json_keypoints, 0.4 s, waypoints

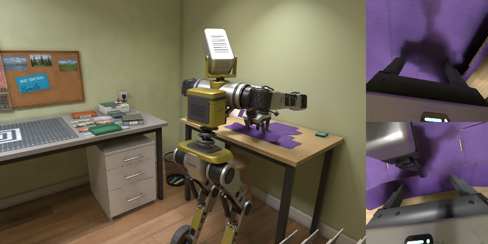R 439 -11 39, 43 -6 -90, -13 -99 0, 110. L 543 -6 15, 1 0 -100, -99 13 -1, 95. Base. Camera -928 -712 531, 67 68 -29, 71 -70 1
{"right": {"points": [387.0, -4.6, 147.0, 446.9, 53.1, 38.9, 430.2, -75.7, 38.9]}, "left": {"points": [541.8, -5.8, 135.3, 486.0, 1.5, 14.8, 599.9, -13.4, 15.9]}, "base": [0.0, 0.0, 0.000]}

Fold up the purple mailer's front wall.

{"right": {"points": [392.4, -5.8, 135.6, 451.4, 51.7, 26.8, 434.2, -77.1, 26.9]}, "left": {"points": [541.6, -5.4, 127.1, 486.5, 1.8, 6.1, 600.7, -13.1, 8.1]}, "base": [0.2, 0.1, 0.001]}
